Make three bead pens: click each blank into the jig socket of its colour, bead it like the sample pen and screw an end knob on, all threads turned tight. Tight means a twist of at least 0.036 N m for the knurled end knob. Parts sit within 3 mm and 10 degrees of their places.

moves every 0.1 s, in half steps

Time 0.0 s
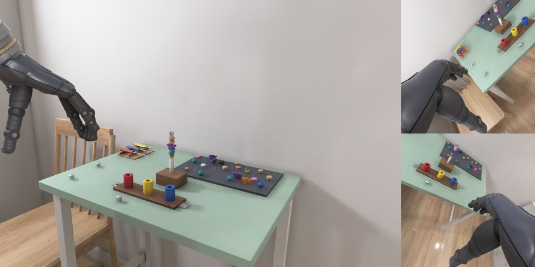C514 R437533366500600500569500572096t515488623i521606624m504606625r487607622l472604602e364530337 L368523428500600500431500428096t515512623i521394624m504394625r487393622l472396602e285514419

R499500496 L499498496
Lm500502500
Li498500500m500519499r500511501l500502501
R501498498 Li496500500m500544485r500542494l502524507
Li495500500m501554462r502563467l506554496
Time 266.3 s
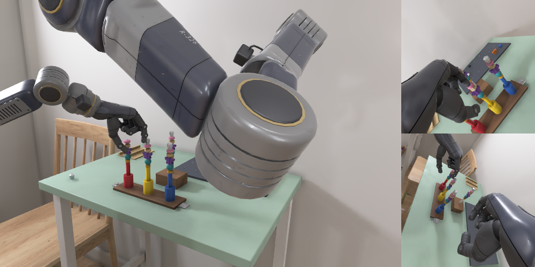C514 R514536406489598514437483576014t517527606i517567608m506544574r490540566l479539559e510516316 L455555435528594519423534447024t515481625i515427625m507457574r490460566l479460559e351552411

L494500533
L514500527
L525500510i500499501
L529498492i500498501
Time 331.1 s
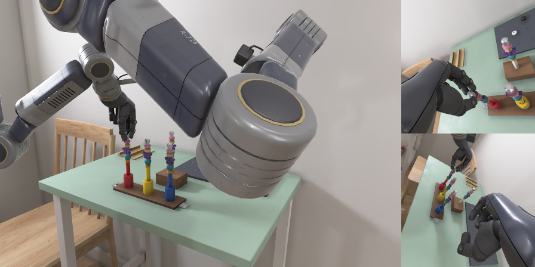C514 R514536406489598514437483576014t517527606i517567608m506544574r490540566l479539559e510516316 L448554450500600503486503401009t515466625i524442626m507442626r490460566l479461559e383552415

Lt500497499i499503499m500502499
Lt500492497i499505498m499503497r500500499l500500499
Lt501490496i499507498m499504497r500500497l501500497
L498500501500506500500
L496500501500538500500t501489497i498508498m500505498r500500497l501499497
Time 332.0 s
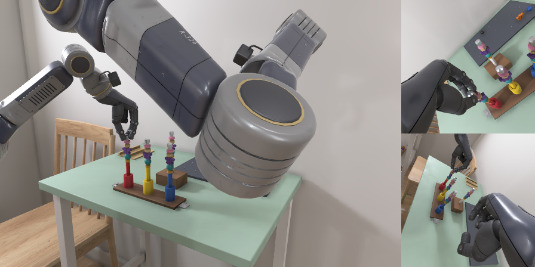C514 R514536406489598514437483576014t517527606i517567608m506544574r490540566l479539559e510516316 L447554450501600502437502422005t518464625i524442627m506445625r490460560l479460555e372554412

L496500501499590498500t497486495r500499497l500499498
L496500501499590498500l500499498
L498498501499584498500
L498498501501554498500t496487495r499499499l500499499
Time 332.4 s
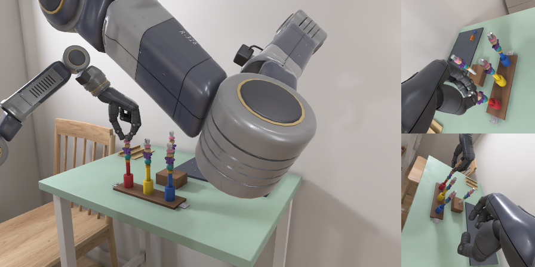C514 R514536406489598514437483576014t517527606i517567608m506544574r490540566l479539559e510516316 L447554450503600500401503484004t518463624i524443626m506445625r490459557l478459552e374554414

hold
L497498497500504500500
Lt495487495r500498499
L498498499
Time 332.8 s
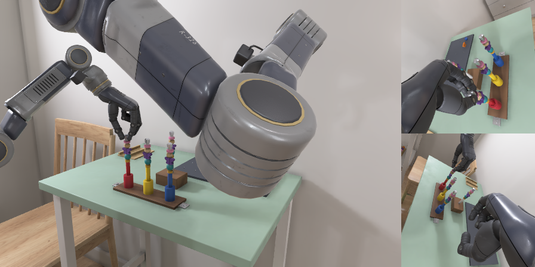C514 R514536406489598514437483576014t517527606i517567608m506544574r490540566l479539559e510516316 L447554450503600500400503494004t518463624i524443626m506446625r490458556l478458551e375554415

L498498501500508500500
L498498501500546500500
L496498501500580500500t494487495m500503499
L496498501500562500500
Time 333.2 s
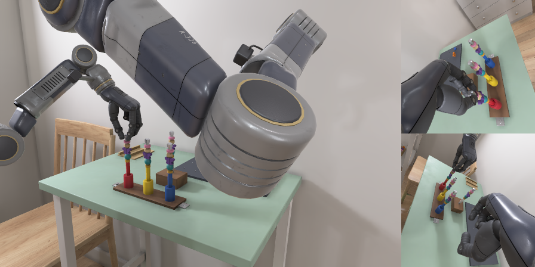C514 R514536406489598514437483576014t517527606i517567608m506544574r490540566l479539559e510516316 L447554451503600499403503525004t518463624i524443626m506446625r490457556l478458551e380552420

hold
L495498497500504500500
Lt493487495i497511496
L498498499
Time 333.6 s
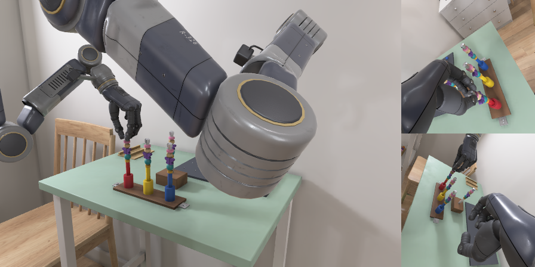C514 R514536406489598514437483576014t517527606i517567608m506544574r490540566l479539559e510516316 L447554451503600499406503535004t518463624i524443626m506445625r490457556l478458551e381552422

Lt494490497i498508497m500502499
L498498499500502500500t498497499i500503499m500501500
L498498499500498500500t500501500i500499500m500499500
L498500499500464500500t500502500i500498500m500498500
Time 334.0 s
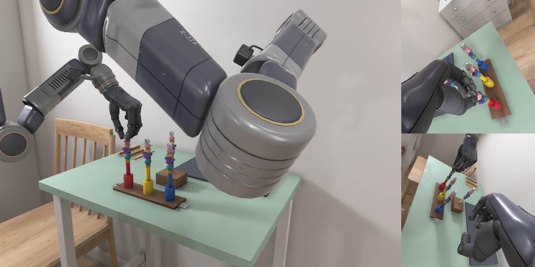C514 R514536406489598513437483576014t517527606i517567608m506544574r490540566l479539559e510516316 L447554451503600499406503534006t518464624i525441626m505445625r490457556l478458551e381552422

L497500497500426500500t500503500i500497500m500496500
L495500495500408500500t500504500i500496500m500495500
L495498497502404499500t499505500i500495499m500493500r500502504l500501501
L498498499502404499500t498502500i499498499m501493500r500501504l501502505
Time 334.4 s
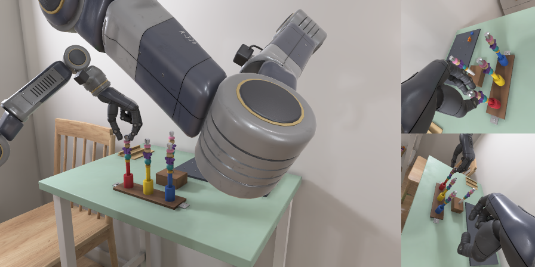C514 R514536406489598514437483576014t517527606i517567608m506544574r490540566l479539559e510516316 L447554450502600500404502473016t517469625i524437626m505439625r490458557l478459552e372554413

L500500500502404499500t498501500m501497500r500502507l500501504
L500500500502404499500l500501502
L499498498500404500500m500501500r500499503l500500502
L499498498500404500500r500500502
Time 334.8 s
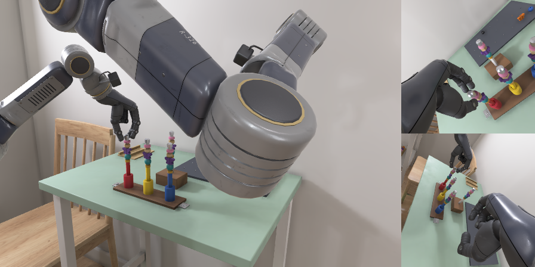C514 R514536406489598513437483576014t517527606i517567608m506544574r490540566l479539559e510516316 L447554450502600502445503416019t516470625i524436625m506436625r490459564l478460556e374554413

L499498498502410499500r500500502e565490512
L499498498502444501500l500500502
L498498499501480502500
hold
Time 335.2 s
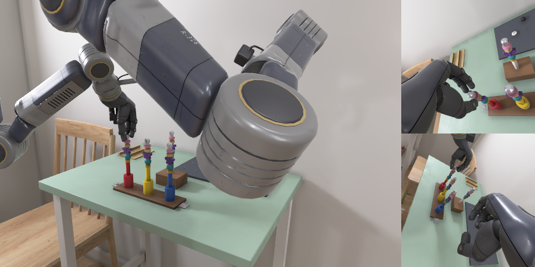C514 R514536406489598513437483576014t517527606i517567608m506544574r490540566l479539559e510516316 L448554450500600504486504401019t515470625i524436625m506436625r490459565l478460558e383552415

Ll501500501
L498500499t500495500i500504500m500504500l501501501
Li500505500
Lt500495500i500505500m500505500
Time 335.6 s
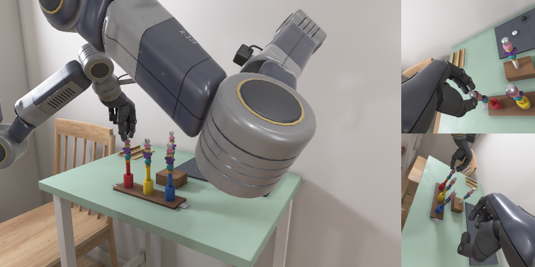C514 R514536406489598514437483576014t517527606i517567608m506544574r490540566l479539559e510516316 L447554450500600504486503401012t516466625i524439625m506439625r490459566l479461559e383552415

Lt499495500i500505500m500505500
Lt499500500i500502500m500505500
Lt500498500m500501500
Lt501492498i499504499m500502499
Lt501487496i499506498m500504498r500500497l500500498
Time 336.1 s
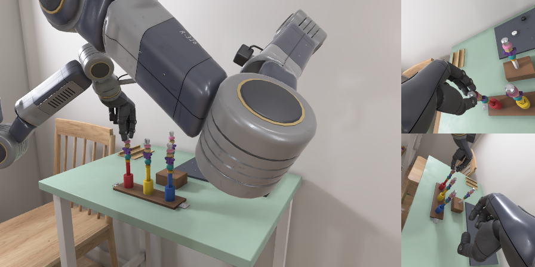C514 R514536406489598514437483576014t517527606i517567608m506544574r490540566l479539559e510516316 L447554450500600503485503401008t515465625i524442626m506443626r490459566l479461559e383552415

L498500499500506500500l501500497
L496500501499536498500t501488496i499507498m500506498r500500497
L496500501498572499500t501488496m499506497r500500497l501499497
L496500499500588500500
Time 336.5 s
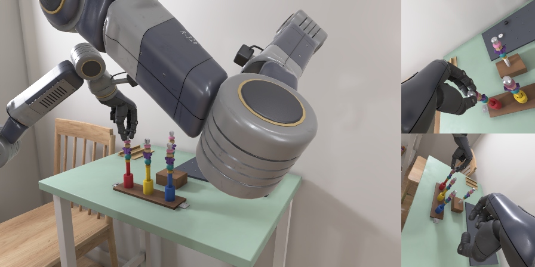C514 R514536406489598514437483576014t517527606i517567608m506544574r490540566l479539559e510516316 L447554450501600502459502409006t517464625i524442626m506444625r490459562l479461556e377553413

L496500501502590499500t499486496i498508497r500500497l500500498
L496500501499590498500t498486495i498509496r500500497l500500498
L496500501499590498500t496486495i498510496l500500498
L498498501499590498500t495486495i498511496r500499498l500499498
